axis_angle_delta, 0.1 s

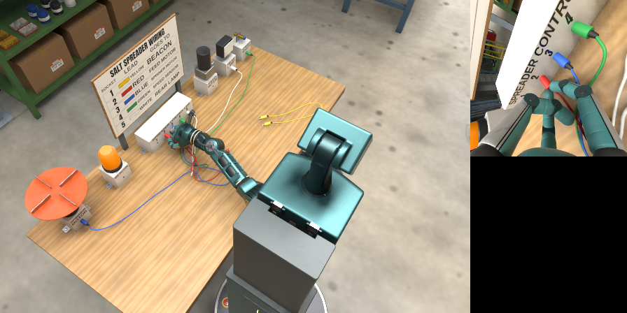R 212 667 46, -2 75 -66, 2 -66 -75, 17, tips 0 29 107, 10 6 151, -9 5 151. Base. Camera -439 -97 1320, 47 32 -83, 57 -82 0

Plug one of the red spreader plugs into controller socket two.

position: 0.0 -0.1 0.1; rotation: 0.88 0.47 -0.07 0.1; gripper: 0.2; thumb: 0.0 0.0 -0.1; index: -0.1 0.0 -0.2; middle: 0.2 -0.1 -0.3
base: 0.0 0.0 0.0
